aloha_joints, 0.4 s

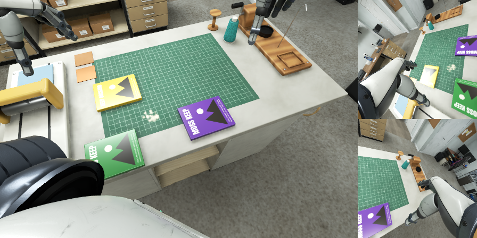R joints 104 11 -82 79 -112 88 -114, 530 26 325, 0 0 -100, 100 0 0, 96, tips 15 -12 123, 21 106 124, 4 106 125, -13 107 122, -28 104 102. L joints -49 65 97 126 95 -100 11, 267 392 321, 0 0 -100, -100 0 0, 96, tips 15 12 123, 21 -106 124, 4 -106 125, -13 -107 122, -28 -104 102. Torso joints 649. Camera 101 28 563, 46 21 -86, 42 -91 0
[-0.851, 1.132, 1.688, 2.202, 1.655, -1.738, 0.197, 1.00, 0.015, 0.012, 0.123, 0.021, -0.106, 0.124, 0.004, -0.106, 0.125, -0.013, -0.107, 0.122, -0.028, -0.104, 0.102, 1.821, 0.200, -1.437, 1.373, -1.960, 1.543, -1.990, 1.00, 0.015, -0.012, 0.123, 0.021, 0.106, 0.124, 0.004, 0.106, 0.125, -0.013, 0.107, 0.122, -0.028, 0.104, 0.102, 0.649]

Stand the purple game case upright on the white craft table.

[-0.857, 1.108, 1.668, 2.216, 1.642, -1.715, 0.186, 1.00, 0.015, 0.012, 0.123, 0.021, -0.106, 0.124, 0.004, -0.106, 0.125, -0.013, -0.107, 0.122, -0.028, -0.104, 0.102, 1.806, 0.204, -1.444, 1.387, -1.972, 1.534, -1.977, 1.00, 0.015, -0.012, 0.123, 0.021, 0.106, 0.124, 0.004, 0.106, 0.125, -0.013, 0.107, 0.122, -0.028, 0.104, 0.102, 0.678]
